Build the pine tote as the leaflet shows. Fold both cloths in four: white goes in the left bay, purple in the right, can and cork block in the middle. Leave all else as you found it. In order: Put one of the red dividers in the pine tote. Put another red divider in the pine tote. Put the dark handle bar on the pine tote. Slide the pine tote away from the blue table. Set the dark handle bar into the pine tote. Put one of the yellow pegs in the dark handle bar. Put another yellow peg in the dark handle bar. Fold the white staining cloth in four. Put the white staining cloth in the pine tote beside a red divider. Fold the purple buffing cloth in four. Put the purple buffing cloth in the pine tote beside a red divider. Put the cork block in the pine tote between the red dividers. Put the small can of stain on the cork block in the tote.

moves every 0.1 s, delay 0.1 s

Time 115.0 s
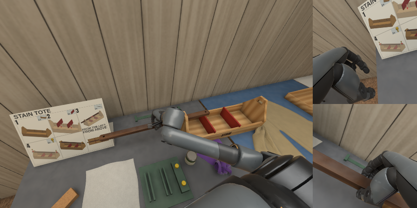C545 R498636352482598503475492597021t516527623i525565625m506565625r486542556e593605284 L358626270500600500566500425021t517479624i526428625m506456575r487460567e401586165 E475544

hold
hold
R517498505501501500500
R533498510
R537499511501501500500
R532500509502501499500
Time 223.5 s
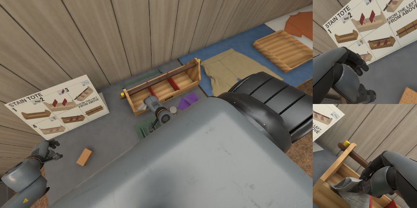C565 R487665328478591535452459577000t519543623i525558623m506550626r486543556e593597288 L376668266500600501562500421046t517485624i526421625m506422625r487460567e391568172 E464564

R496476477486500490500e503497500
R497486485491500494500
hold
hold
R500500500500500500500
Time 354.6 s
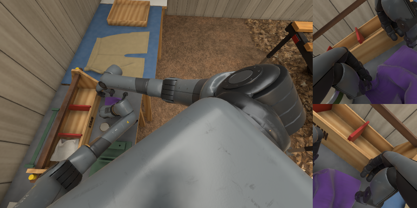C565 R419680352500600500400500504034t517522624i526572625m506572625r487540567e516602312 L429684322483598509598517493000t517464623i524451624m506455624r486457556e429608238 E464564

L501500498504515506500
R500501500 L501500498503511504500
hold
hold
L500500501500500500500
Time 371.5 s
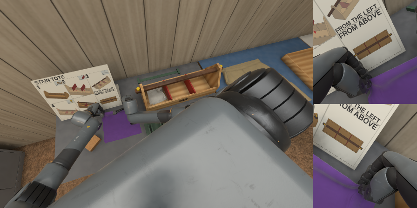C565 R448700341487599494470501595000t517536622i524548624m506544623r486543557e540616293 L411700329514599503529499404000t518460622i524449625m506458622r486457556e418608227 E464564

hold
hold
hold
L499501501
hold
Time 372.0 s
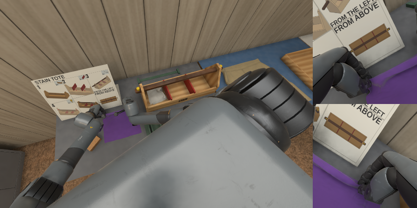C565 R448702341486599495470500595000t517536622i524548624m506544623r486543557e540616293 L411702329514599504530499405000t518460622i524449625m506458622r486457556e419608228 E464564

hold
R501500499t504532485i499484492m500487491 Lt503471485i498521490m500510492
R501500500t502518494i500497498m500501498r500499503 L499499500t501486494i499507497m500497499r500501503
R500499501t500494501i502521503m500517501r500497507 L500498501t499510501i501486500m500480502r500500506
Rt500479502i503528501m500529503r500499507 L500498501t498525502i502475499m500469503r500502509
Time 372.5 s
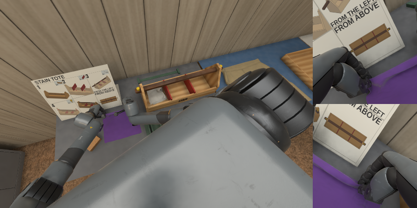C565 R448702341486599495470500595000t518537622i524551624m506547623r487542558e540616293 L411702329514599504530499405000t518459621i524447626m506456621r487458558e418608228 E464564

R500498500t499475502i502525500m500526502r500500506 L500497501501500501500t498528502i502476498m500471502
R500495499t499484501i501513499m500518501r500499504 L500496500t499518501m500480501r500501504
R502486498e509499503 L501489499500500500500t500506500i500495500m500492500
R505478494501501499500t500499500m500503500e515500501 L501482495m500497501r500500501
R515480481501501496500e523502492 L506480481499501503500t500499500
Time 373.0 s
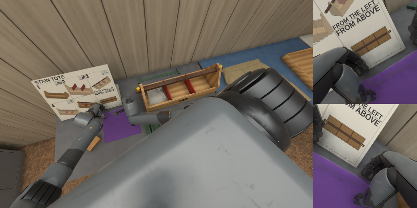C565 R449698341486599496470500595047t517515624i526578625m506578625r487540567e544616293 L411698329513599504530500405047t517485623i526421624m506422624r487459566e416608224 E464564

R526487467502502493500e527504484 L511484466498502506500
R531497460503502492500 L514495456498502509500
R530505461503502491500 L514505456498502510500
R519507476 L510507472498502506500
R506503492
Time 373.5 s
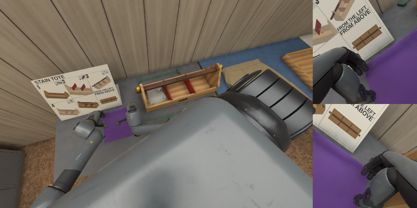C565 R462695324499600500473500596047t517515624i526578625m506578625r487540567e554618285 L416695311500600501527501404046t517485623i526422625m506421625r487459567e417611205 E464564

R500502501 L499502501499500500500
hold
hold
L501499499
R501499498 L501499498
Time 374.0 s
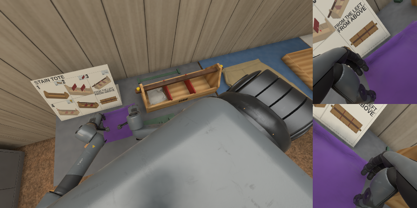C565 R463695323499600500473500596047t517515624i526578625m506578625r487540567e555618284 L416695310500600500527500404046t517485623i526422625m506421625r487459567e418611204 E464564

hold
R500500500500500499500 L500500500
L500500500
hold
hold
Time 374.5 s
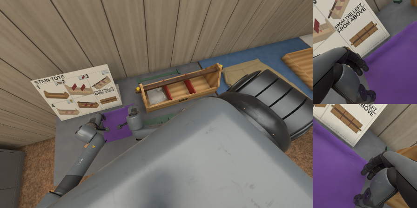C565 R463695323500600500473500596047t517515624i526578625m506578625r487540567e555618283 L417695309500600500527500404046t517485623i526422625m506421625r487459567e417611203 E464564

R500510500501501499500 L500511500500501502500
R498520501502501498500 L500522500
R498519502501501499500 L500523500500501502500e509505509
R499513502 L499517500
R500510500 L500512500
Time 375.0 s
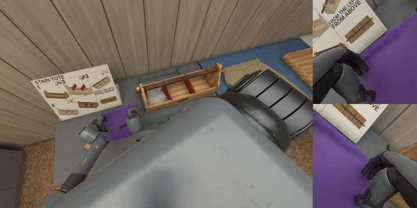C565 R463702323502600501475499597047t517515624i526578625m506578625r487540567e550618283 L416703309497600500525500403046t517485623i526422625m506421625r487459567e421613207 E464564

R500509499 L501510500
Rt501501500 L501506500
hold
R501507501500500499500
Ri500499500 Lt502500501
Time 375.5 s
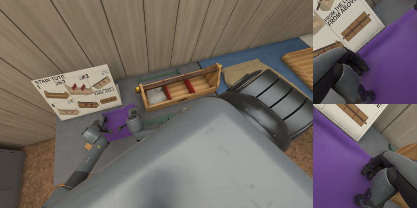C565 R462704324502600501475499597046t516516624i526579625m506578625r487540567e548618284 L416705310497600500525501403046t515485623i526422625m506422625r487459567e421613209 E464564

Rt501503500i500497500m500497500 Lt502497500i500502500m500503500
R502506499t501505500i499495500m500495500 L500506498t502495500i500505500m500505500
R502506498m500495500 L500506497m500505500
R502506497t501505500i499494500m500495500 L500505496t502495500i500505500m500505500
R502506497t501505500i499494500m500495500 L500505496t502495500i500505500m500505500
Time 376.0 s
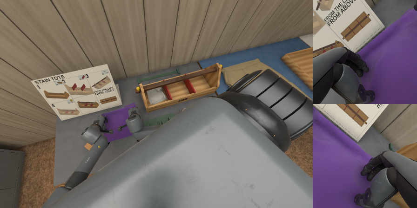C565 R462703323502600501475499597040t516518624i526576625m506573625r487540567e549618284 L416705310497600500525501403040t515483623i526426625m506427625r487459567e422613208 E464564

R503506497i499494500m500495500 L500506496i500505500m500505500
R503506497t501504500i499494500m500495500 L500506495t501496500i500505500m500505500
R503506497t501504500i499493500m500494500 L500506495i500505500m500505500
R503506496t501504500i499493500m500494500 L501505495t501497501i500505500m500505500
R503506496t501504500i499493499m500494499 L501505495t501497501i500505500m500505500
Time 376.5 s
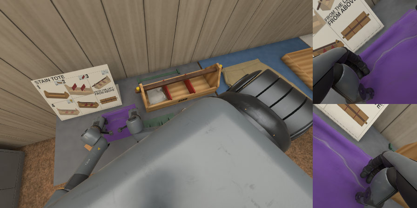C565 R463703322501600502475499597028t516523623i526569625m506565625r487540567e550619283 L417705308497600500525501403028t515477623i525432625m506434625r487459567e422613206 E464564

R503506496t501504500i499492499m500494500 L500506495t501497501i500505500m500505500
R503506496t501504500i499493499m500495500 L500506495t502496500i500505500m500505500
R502506497t501503500i500495500m500495500 L500506495t502496500i500505500m500505500
R502505497t501503501i500495500m500495500 L500505496t501496500i499505500m500505500
R502505497t501503501i500495500m500495500 L500505496i499505500m500505500
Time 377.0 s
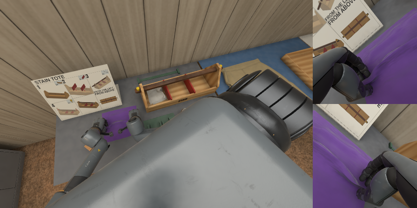C565 R463704320502600502475499597013t516529623i525560625m506556625r487540567e550619282 L417705306497600500525501403013t516471623i525439625m506442625r487459567e422613205 E464564

R502505497t500504500i499495500m500495500 L501505495t501496501i499506500m500506500
R502504496t500505500i499495500m500494500 L501504495t501496501i499506500m500506500
R502504496t500505500i499494500m500494500 L500504495t501495500i499507499m500506499
R502504497t500505500i499493499 L500504496t501494500i499507499m500505499
R502502498t501506500i499493498m500497499e501499502 L500502496t501494500i499507499
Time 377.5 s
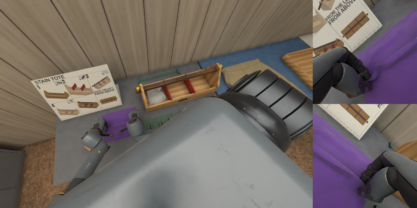C565 R464703319502600502475499597001t516534624i524554626m506550626r487540567e551619281 L418705305497600500525501403001t516465624i524446625m506449625r487459567e422613203 E464564

R502500498t501503499i500496499e502499503 L499500497t501491498m500505498
R501497499t502518494i499490496m500490494r500500499 L500497498t503475490i499514494m500513493r500500498
R500492500t504532486i499483493m500484490r500500497 L501493499500500500500t505463481i498521490m500520488r500500497
R499484500t506540480i498478490m500480487 L501485500t506460478i498522489m500522486r500500497
R499480499r500500497 L502479500m500521487r500500497
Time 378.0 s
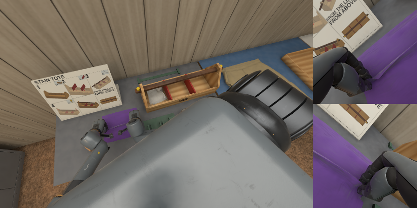C565 R464701318502600501475499597000t517537624i524551625m506548625r487540565e553618281 L418703304497600500525501403000t516463624i524449625m506450625r487459564e421612200 E464564

R499486499t505537480r500500497 L502485499t506461479r500500497
Rt505538480i498479490r500500497 Lr500500497
Rr500500497 L500500500r500500497
Rr500500497
R500500500i498478489 Lr500499497
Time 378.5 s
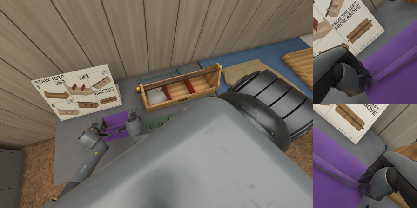C565 R464696318502600501475499597000t517538624i524550625m506547625r487540560e554618281 L419698304497600500525501403000t516462624i524449625m506451626r487459560e420612199 E464564

Rr500501498
L500500501
Rr500501499 L499501502r500499499
Rr500501499
Rr500501499 Lr500499499
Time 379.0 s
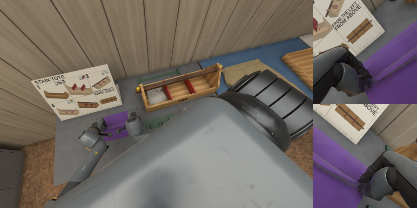C565 R464696318502600501475499597000t517538624i524550625m506547624r487541558e554618281 L418698304497600500525501403000t516462624i524449625m506451626r487458557e420612200 E464564

Rr500501499
Rr500501499
R502493494497500500500 L502493494498500499500
R505482484492499499500 L505480484493499497500
R508473476489499498500 L508471476489498495500e476483486
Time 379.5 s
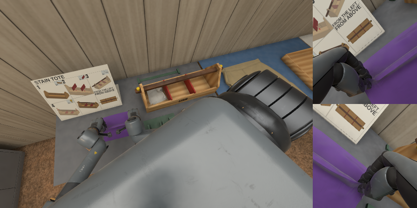C565 R465692314503600496474505596000t517538624i524551625m506547624r486543556e557618279 L419694301499600496526496404000t516462624i524449625m506450626r486457556e417610197 E464564

R508470474488499498500 L510468473488499495500e476482487
R508471474487499498500e512498494 L510468473488499495500e480484488
R509472475487498497500 L510469474488499495500
R508472475487498497500 L509469474487499495500
R508472475487499497500 L509470474487499494500
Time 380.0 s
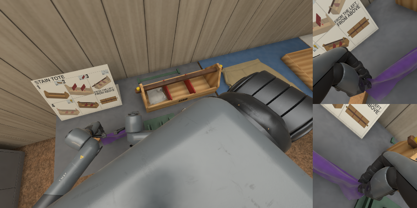C565 R469676300507596474472527592000t517538623i524551625m506547625r486543556e563617275 L424677286508596475527474407000t516462623i524449625m506450626r486457556e407601190 E464564

R505486483490499498500 L506484483490499495500
R500511499 L501510498
R496527514501500500500 L495526514500499500500
R493528524506500502500 L492528524505499502500
R492525528509500503500 L492525528509500503500
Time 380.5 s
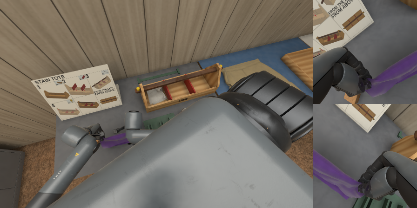C565 R469681301508595469471532590000t517539623i524551625m506547625r486543556e562617275 L424681287512595470528468410000t516462623i524449625m506450626r486457556e407603194 E464564

R492524528510500504500 L492522528511500503500
R491522527511500504500e492500513 L491521527511500503500
R491521528511500504500 L491521528511500504500
R491522530510500503500 L491522530510499503500
R491522530509500503500 L490521531510499503500
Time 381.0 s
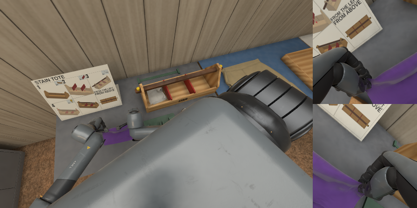C565 R464694317502599487470513595000t517538623i524551625m506547625r486543556e556618282 L420694303507599487529486405000t516462623i524449625m506451626r486457556e414609203 E464564

R491519529508500503500 L490519530509500503500
R491516527506500503500 L491517527507500503500
R493514524505500502500 L492514525506500502500
R494512522504500502500 L492512523505500501500e509502524
R495508517503500501500 L494508517503500501500e506501519
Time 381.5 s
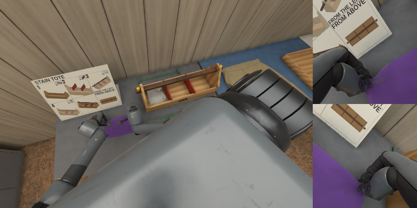C565 R459702331498600498470502595000t517538624i524551625m506546624r486543556e548618287 L415702318503600499530498404000t516462623i524449625m506451626r486457556e421612215 E464564

R497504509 L497504508e503501509
Le501501501
L500500499
hold
hold
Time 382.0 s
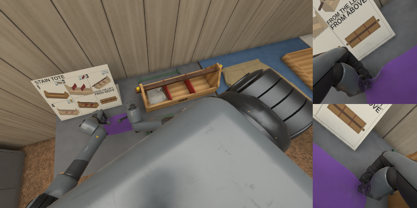C565 R458703334498600499470500595000t517538624i524551625m506546624r486543556e547618288 L414703320502600500530500404000t516462623i524449625m506451626r486457556e422612218 E464564

R501501500t504533483i498481491m500486490r500500501 L500499501t505467484i499517492m500515490r500500501
R501499499t501513494i500502500m500504498r500499504 L500498500t502495499i501492502m500490501r500501504
Rt500484500i502522501m500526501r500499505 L500497500t501535502i503465503m500456502r500500506
R501499500t499471501i503527500m500530501r500497507 Lt501551499i505452499m500446499r500502508
R501498500t499469501i503526498m500525500r500498507 L500498500t500548497m500458497r500502507
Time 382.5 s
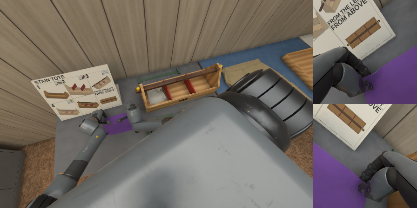C565 R459702334498600499470500595025t517527624i525569626m506568625r487541562e547618288 L414702320502600500530500404058t517489626i527417628m506412628r487458563e421612217 E464564

R501496500t500483500m500515500 L500496500i502477495m500480496
R500487498500499500500t500495500i501506500m500507500 L499487499t500508497
R498479496500496500500i500501500 L498477497501501502500t500502499
R495481492500490500500t500501500e513496507 L495471491501506506500
R493487488500484500500 L492470485501512510500
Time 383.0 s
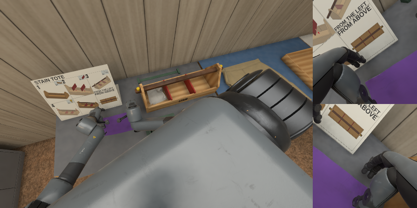C565 R458696332498600499463500593055t517511624i527583625m506582625r487540566e551617289 L413694318498600501526502403096t517513622i529394623m506393625r487460567e417610211 E464564

R491490486500482500500 L490472482501514511500
R491492486500482500500 L490474481502514511500e476483475
R492493486500481500500 L491477480502514512500
R492494486499481500500 L493481479501514512500
R492495488499482500500 L495484478501514512500
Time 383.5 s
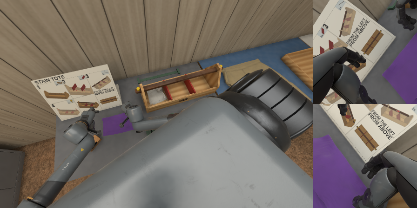C565 R454691324498600499433500574055t517511624i527582624m506582625r487540566e556615294 L407680308477597508499508400096t517513622i529394623m506393625r487460567e405602198 E464564

R492497491500482500500e502493519 L496486478502514512500
R492499492500482500500 L497490476502514512500
R493500493499481500500 L498491476501514512500
R493501494499481500500 L498492476501514511500
R492501495500482500500 L499493476502514511500
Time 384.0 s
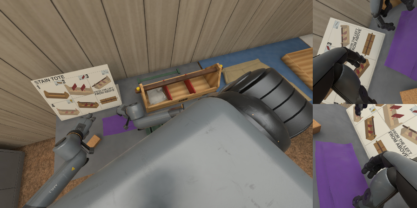C565 R449690319499600499412499547055t517511624i527582624m506582625r487540566e556610304 L404673296459589519471507405096t517513621i529394623m506393625r487460567e401594184 E464564

R492502496500482499500 L499493475502513512500
R493503496500482499500 L498493475502513512500
R493504496499482500500 L498493475502514512500
R492504496499481500500e484483526 L498494477501513511500
R492504498500481500500e480481526 L499497486500508507500
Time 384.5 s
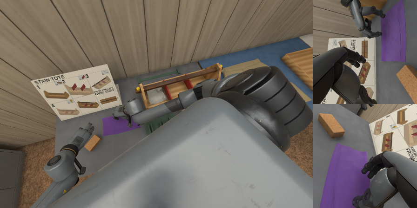C565 R445692317499600500401500514055t517511624i527582624m506582625r487540566e549604316 L403669283447578534447501415096t517513621i529394623m506393625r487460567e403588171 E464564

R493504499500482500500
R492504498499482500500
R492504497499481499500
R492504497500481499500 L500500500
R493503498500483500500
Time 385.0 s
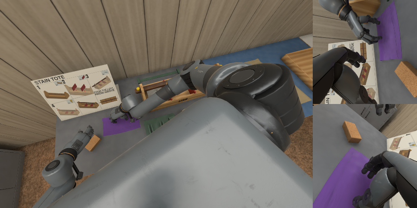C565 R441695315500600500402500479055t517511624i527582624m506582625r487540566e535593328 L403669282446577535445499417096t517513621i529394623m506393625r487460567e404587169 E464564

R495501499500490500500
hold
R501500499
L501499500
hold
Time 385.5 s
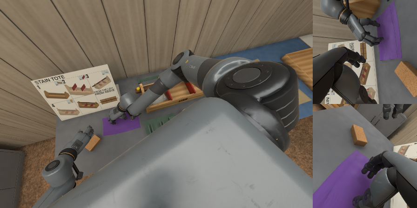C565 R440695315500600500404500470055t517511624i527582624m506582625r487540566e529589330 L403669282447577535445500417096t517513621i529394623m506393625r487460567e404587170 E464564

hold
R499501500
hold
hold
hold
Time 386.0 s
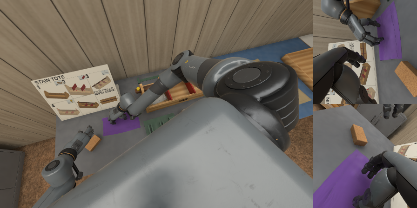C565 R440696315500600500404500471055t517511624i527582624m506582625r487540566e529589330 L403669282447577535445500417096t517513621i529394623m506393625r487460567e404587170 E464564

hold
hold
hold
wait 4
R497508499499501500500
R495515498498503500500
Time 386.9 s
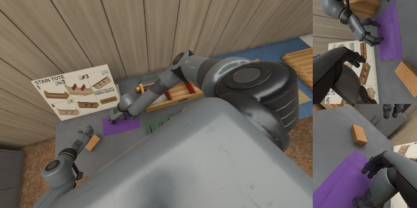C565 R440696315500600500404500471055t517511624i527582624m506582625r487540566e528589329 L403669282447577535445500417096t517513621i529394623m506393625r487460567e404587170 E464564

R496516498
R498512500
R499510500
R500509500
R501506499
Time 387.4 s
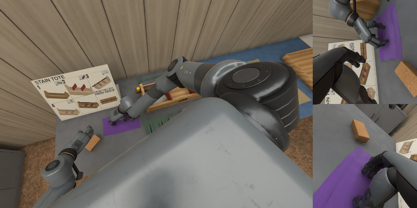C565 R438703315500600498404499473054t517511624i527582624m506582624r487540566e524593325 L403669282447577535445500417096t517513621i529394623m506393625r487460567e404587170 E464564

R502504500
Rm500502501
hold
Rm500503501
R503504500500500499500t500505500i500495501m500496501
R504504501
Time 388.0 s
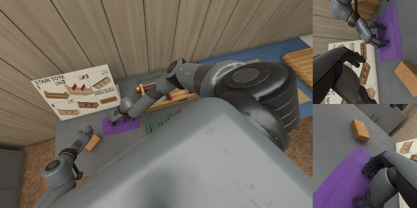C565 R437703315499600498404498473053t517512624i527582625m506581624r487540566e524593325 L403669282446577535445500417096t517513621i529394623m506393625r487460567e403587170 E464564

R505504501m500495500
R506505501t500504500i500495500m500495500
R506505502t500504500i499494499m500495500
R507505502t500504500m500495500
R507505502t500504500i499494500m500495500
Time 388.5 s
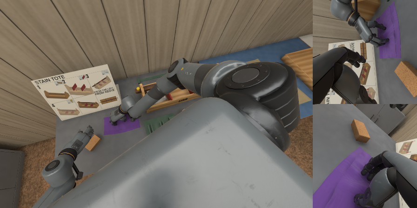C565 R439703315498600498404498473040t517518624i526576625m506574624r487540566e526593326 L403669282447577535445500417096t517513621i529394623m506393625r487460567e403587170 E464564

R506505501t500504500i500495500m500495500
R506505502t500504500i500495500m500495500
R507505502t500504500i499494500m500495500
R507505502t500504500m500496500
R507505502t500504500i499494500m500496500
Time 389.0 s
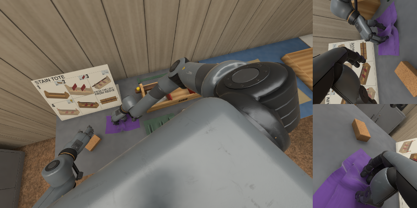C565 R440703316499600498404498473028t517524624i526571625m506567624r487540566e527593326 L403669282447577535445500417096t517513621i529394623m506393625r487460567e404587170 E464564

R507505502t500504500i499494500m500496500
R507505502t500504500i499493499m500496500
R507505502t500504500i499493499m500496500
R506504502t500504500i499494499m500496500
R506504502t500503500i500495500m500496500
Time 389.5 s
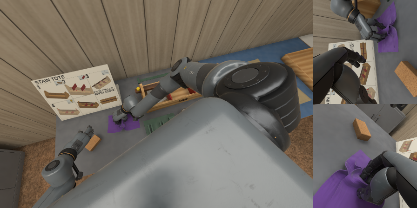C565 R442703316499600498404498473014t517531623i525563624m506561624r487540566e529593327 L403669282447577535445500417096t517513621i529394623m506393625r487460567e404587170 E464564

R506503502t500503500i500496500m500496500
R506503502t500503500i500496500m500496500
R505503502t500503500i500495500m500496500
R504502501t500503500i500495500m500496500
R504502501t500503500i500495500m500495500
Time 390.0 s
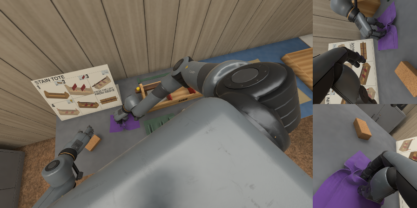C565 R444703316499600498404499473004t517536623i524558625m506555624r487540566e530593327 L403669282447577535445500417096t517513621i529394623m506393625r487460567e404587170 E464564

Rt500503500i499494500m500495500
Rt500504500i499494500m500495500
R502502501t500503500i499493499m500494500
Rt501507498m500496498
Rt503523492i499486495m500489494r500501498
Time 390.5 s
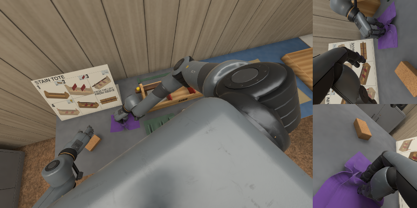C565 R444703316499600498404499473001t516535624i524554626m506551626r487540566e531593327 L403669282447577535445500417096t517513621i529394623m506393625r487460567e404587170 E464564

Rt505536483i498480491m500483489r500500497
Rt506541479i498477489m500480487r500500497
R502502501r500500497
R501499501t506540479r500500497
R501494501i498477489r500500497
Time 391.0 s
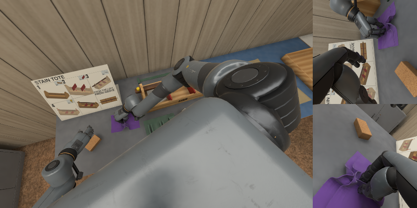C565 R444703316500600498404499473000t516536624i524553626m506551625r487540562e531592328 L403669282447577535445500417096t517513621i529394623m506393625r487460567e403587170 E464564

R500486501r500500497
R500478501
R500475500r500501498
R500477499r500501498
R499486499
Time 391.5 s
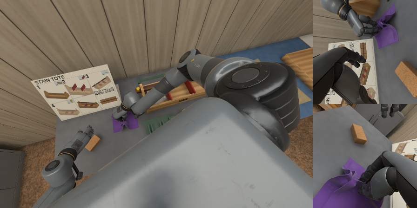C565 R445692316500600499404499473000t516536624i524553626m506552625r487541558e536587332 L403669282447577535445500417096t517513621i529394623m506393625r487460567e403587170 E464564

Rr500501499
hold
Rr500501499
Rr500501499
R501500500
hold
